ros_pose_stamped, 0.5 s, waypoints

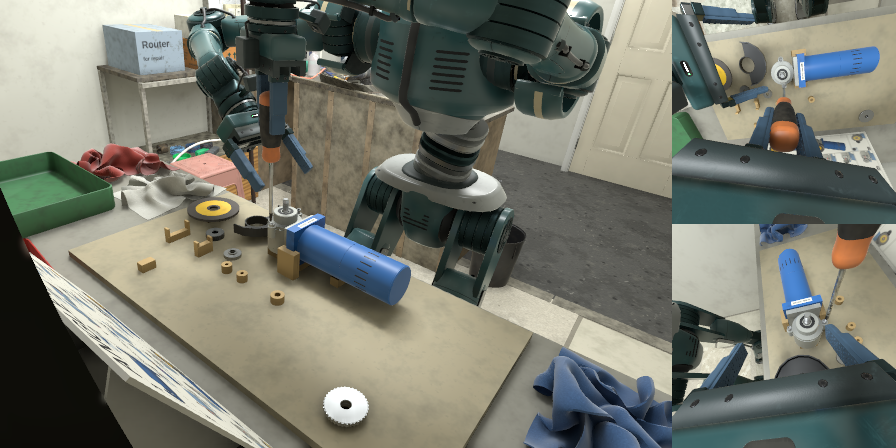R 347 -108 136, -1 77 -64, 100 1 0, 110. L 421 -60 251, 0 0 -100, 34 94 0, 29. Base. Camera 875 405 438, -71 -52 -47, -62 78 7
right_pose: {position: {x: 0.3468, y: -0.1082, z: 0.1362}, orientation: {x: -0.636, y: -0.645, z: -0.298, w: 0.301}}
right_gripper: {position: 0.1097}
left_pose: {position: {x: 0.4207, y: -0.0601, z: 0.2510}, orientation: {x: -0.173, y: -0.985, z: 0.001, w: 0.001}}
left_gripper: {position: 0.0289}
base: {forward: 0.0000, left: 0.0000, turn_left: 0.000}

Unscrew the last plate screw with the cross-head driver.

right_pose: {position: {x: 0.3467, y: -0.1081, z: 0.1362}, orientation: {x: -0.636, y: -0.645, z: -0.298, w: 0.301}}
left_pose: {position: {x: 0.4193, y: -0.0596, z: 0.2412}, orientation: {x: -0.029, y: -1.000, z: 0.001, w: 0.001}}
left_gripper: {position: 0.0000}
base: {forward: 0.0000, left: -0.0002, turn_left: 0.000}
